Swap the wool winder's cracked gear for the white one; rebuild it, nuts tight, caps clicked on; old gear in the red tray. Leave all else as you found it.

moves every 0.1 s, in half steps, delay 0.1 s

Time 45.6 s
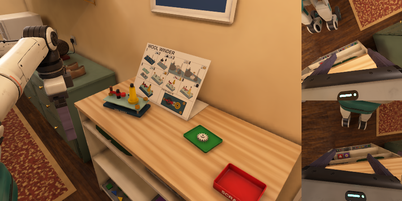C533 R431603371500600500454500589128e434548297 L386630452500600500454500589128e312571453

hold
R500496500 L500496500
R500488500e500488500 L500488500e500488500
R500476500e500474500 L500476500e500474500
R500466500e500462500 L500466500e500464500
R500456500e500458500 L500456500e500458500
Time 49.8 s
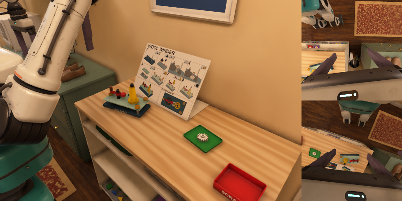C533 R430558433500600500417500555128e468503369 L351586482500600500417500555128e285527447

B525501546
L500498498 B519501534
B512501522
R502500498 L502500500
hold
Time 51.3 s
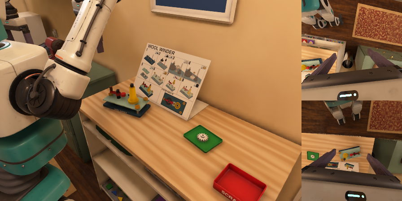C533 R441571453500600500448500585109e476506387 L342586486500600500411500546128e280527444

R572562532500572500460e517514505
R572564532502570498472
R572564532502570498500e524528514
R568566531500568500500e529540519
R566568531500566500500e533548522
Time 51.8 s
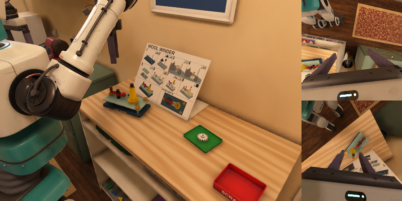C533 R461588461499600499512501599060e482513390 L342586486500600500411500546128e280527444

R558568528500558498500e531546519
R547562522500548498500e528544517
R530546513502530498500e520532511
R513532506502514498500
R504514503
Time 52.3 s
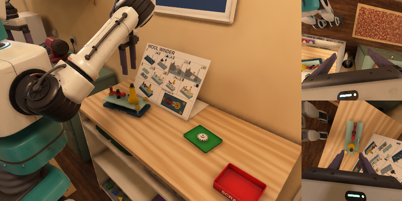C533 R471603466500600500548500588060e488523394 L342586486500600500411500546128e280527444

R500504500500500500500
hold
hold
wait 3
R500510500500500500472
R500524498
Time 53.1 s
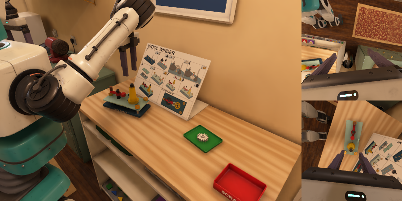C533 R471604466500600500548500588060e489524394 L342586486500600500411500546128e280527444

R503544496
R505558495
R503562494e521536506
R502552498
R500536498
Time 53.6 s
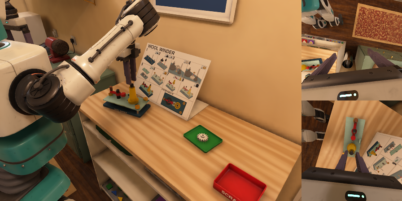C533 R472617465500600500548500588032e492529396 L342586486500600500411500546128e280526444

R500520500
R500510500
hold
hold
R500500500500500500468
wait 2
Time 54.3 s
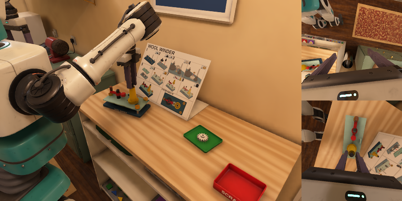C533 R472621465500600500548500588032e493532396 L342586486500600500411500546128e280526444

hold
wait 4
R500494502
R500488502
R500474500
R505466497
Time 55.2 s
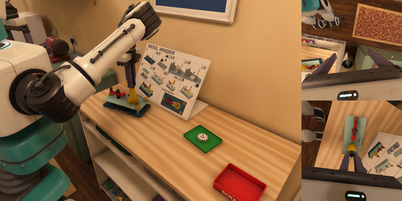C533 R472620465500600500548500588017e493531396 L342586486500600500411500546128e280526444

R521482483
R540506468
R554536454
R559562451e552540456
R554582456e549552463
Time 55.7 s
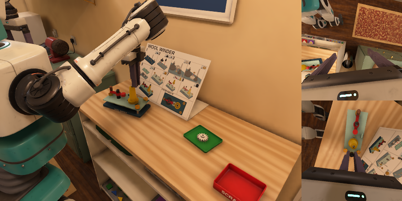C533 R480619459500600500548500588017e498531389 L342586486500600500411500546128e280526444

R545590463e541560472
R533596473e529558486
R521600481e519556495
R512588490e512554504
R505570497e508548503
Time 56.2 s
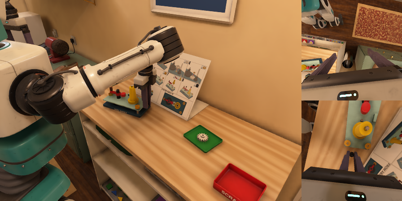C533 R491647449500600499548501588017e509550384 L342586486500600500411500546128e280527444

R502546500
R500526500502500500515
R500510500
hold
R500500500
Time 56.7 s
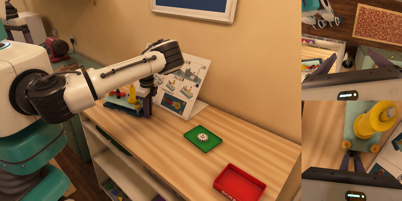C533 R491656449500600500548500588017e509555384 L342586486500600500411500546128e280527444

hold
hold
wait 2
R500488500
R500472500
R498448500
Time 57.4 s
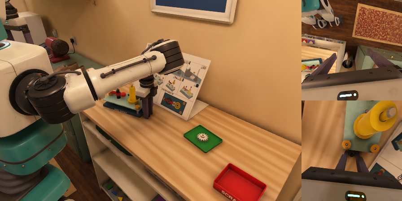C533 R491655449500600500548500588032e509554384 L342586486500600500411500546128e280527444

R496426501
R491410507
R484406512
R472408520
R459414528e474456524
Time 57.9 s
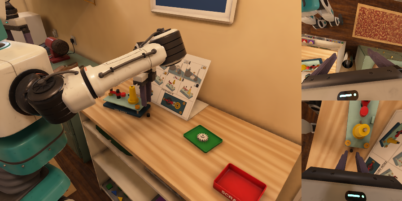C533 R488632451500600501548499588032e508543382 L342586486500600500411500546128e280527444

R447426536
R436438544
R425460551
R420478554
R418498553
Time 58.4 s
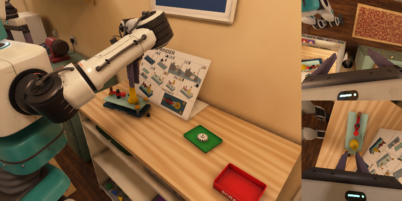C533 R471616463500600500548500588032e496537395 L342586486500600500411500546128e280526444

R420512556
R427528549
R441538541e448518548
R463536526
R484528512
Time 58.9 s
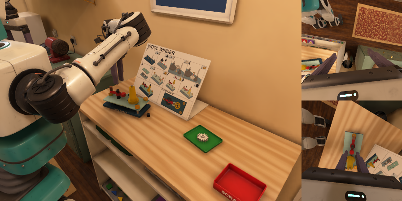C533 R454621475500600500548500588032e484540408 L342586486500600500411500546128e280527444

R495516503
hold
hold
hold
hold
hold
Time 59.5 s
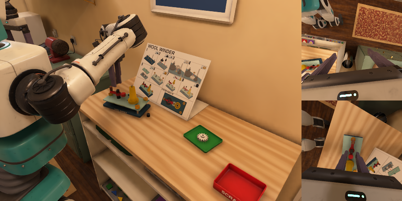C533 R451624476500600500548500588032e482542409 L342586486500600500411500546128e280527444

hold
R500512500
R502524500
R502538500498498500500
R500546500
R498540500
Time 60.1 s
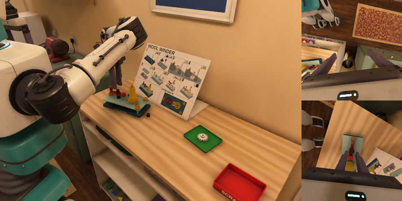C533 R452629477500600500548500588032e482544410 L342586486500600500411500546128e280527444

R500524500
R502510500
hold
R500500500
R500500500500500500468
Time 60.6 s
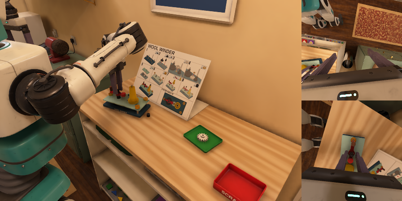C533 R452635477500600500547500588032e482548411 L342586486500600500411500546128e280527444

hold
hold
hold
hold
hold
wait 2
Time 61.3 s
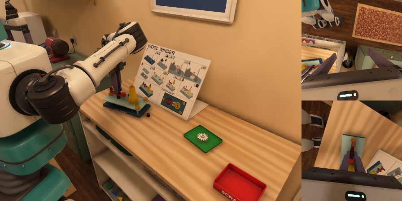C533 R451635476500600499547501588017e482548411 L342586486500600500411500546128e280527444

R500496502
R500490502
R500476502
R496462501
R471458503
R442460505
R420480507
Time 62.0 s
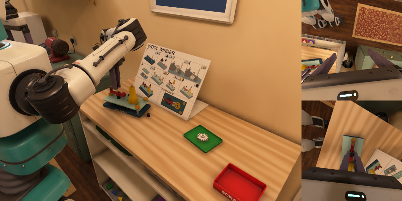C533 R447627477500600500548500588017e479543412 L342586486500600500411500546128e280527444

R409510509
R419548509
R438574506
R461590504502500500500
R477594504e477546515
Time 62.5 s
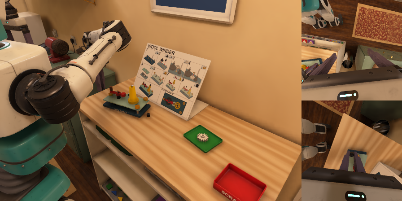C533 R427637479500600499547501588017e466551419 L342586486500600500411500546128e280527444

R489584502
R496564501
R498542500
R500524498500500500515
R502510500
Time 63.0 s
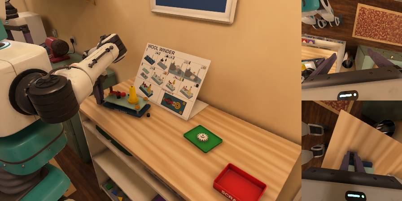C533 R425655479500600500548500588017e463560421 L342586486500600500411500546128e280527444

hold
R500500500
hold
hold
R500500500
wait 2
R500486500
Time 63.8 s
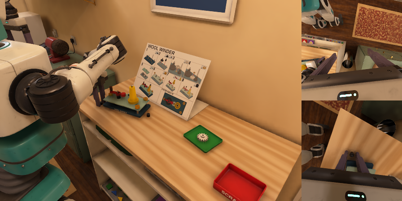C533 R425656479500600500548500588032e463560421 L342586486500600500411500546128e280527444

R500466500
R500438500
R502416500
R512406498
R527410496500500500510
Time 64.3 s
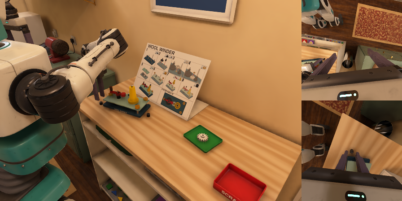C533 R425641479500600500547500588032e466550419 L342586486500600500411500546128e280527444

R554424495
R583442491
R595462489e556474465
R591480491
R564500492
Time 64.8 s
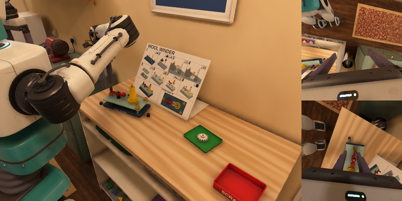C533 R444624477500600500547500588042e480542411 L342586486500600500411500546128e280527444

R535514496
R514512498
R504504501
hold
hold
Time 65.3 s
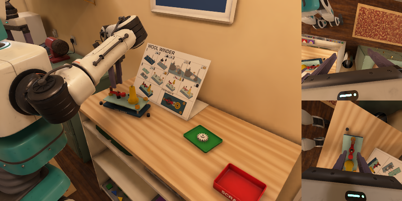C533 R452626477500600500547500588042e482543410 L342586486500600500411500546128e280527444

hold
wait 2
R500514500
R500530500
R500548500
R500556500500502500500
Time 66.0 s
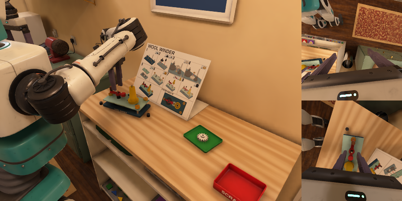C533 R451632476500600500547500588042e482546411 L342586486500600500411500546128e280527444

R500548500
R500530500
R500514500
hold
hold
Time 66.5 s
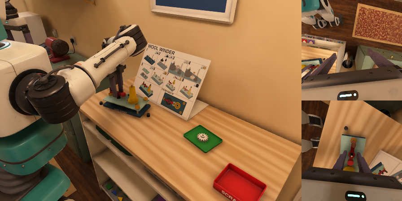C533 R451639476500600500548500588042e482550412 L342586486500600500411500546128e280527444

R500498500500500500460
R500498500500500500460
R500500500500500500460
hold
R500500500500500500474
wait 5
R500486500
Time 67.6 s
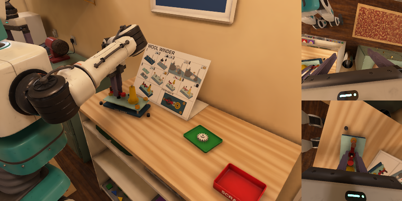C533 R451639476500600500548500588026e482550412 L342586486500600500411500546128e280527444

R500472500
R500456498
R497452491
R489472468
R479502442e524476476
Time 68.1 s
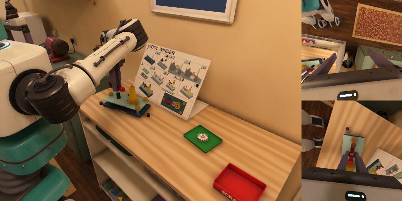C533 R450630473500600500548500588026e484544409 L342586486500600500411500546128e280527444

R476530425e529482472
R473550419e526496478
R474570425e518510489
R480580438
R486576461
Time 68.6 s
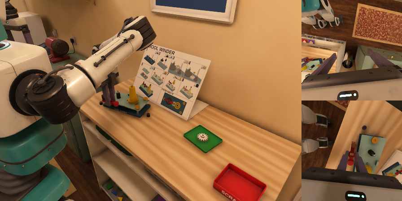C533 R444643455501600500548500588026e489543404 L342586486500600500411500546128e280527444

R493564483
R497546493
R500528498500500500516
hold
R500502502
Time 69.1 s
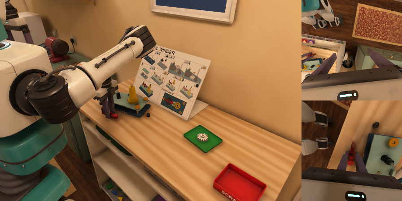C533 R443656451500600500548500588026e489550407 L342586486500600500411500546128e280527444

hold
R500500500
hold
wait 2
R500488500
R500470500
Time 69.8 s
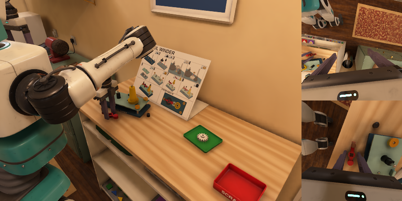C533 R443656451500600500548500588042e489550407 L342586486500600500411500546128e280527444

R500444500
R504424503
R517412509
R534410516500500500525e515456470
R551416523e517464468
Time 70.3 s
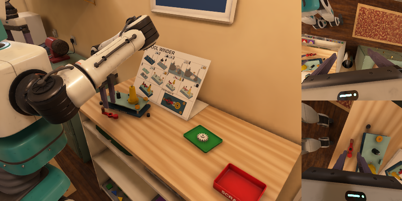C533 R447634453500600500548499588042e492539400 L342586486500600500411500546128e280527444

R560422528e517476472
R569432534e514486478
R573440536e509490483
R573456534e506496491
R570472532
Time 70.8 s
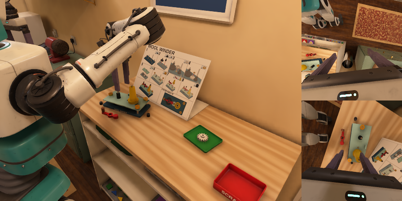C533 R465617462500600500548500588067e496535395 L342586486500600500411500546128e280527444

R547496522
R525512510
R510512504
hold
hold
